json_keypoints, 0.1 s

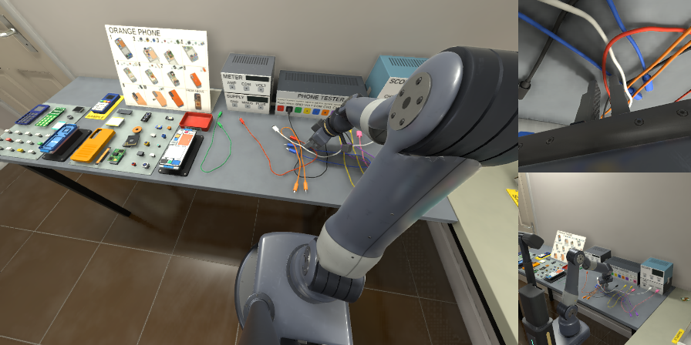R 494 30 840, 22 36 -91, -86 52 0, 15. Base. Camera 10 162 1355, 53 7 -84, 13 -99 0
{"arm": {"points": [467.9, -13.8, 948.5, 508.9, 20.6, 839.7, 478.6, 39.0, 839.8]}, "base": [0.0, 0.0, 0.000]}

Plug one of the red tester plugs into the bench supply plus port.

{"arm": {"points": [467.4, -13.6, 949.1, 507.1, 21.6, 840.2, 479.3, 38.4, 840.4]}}
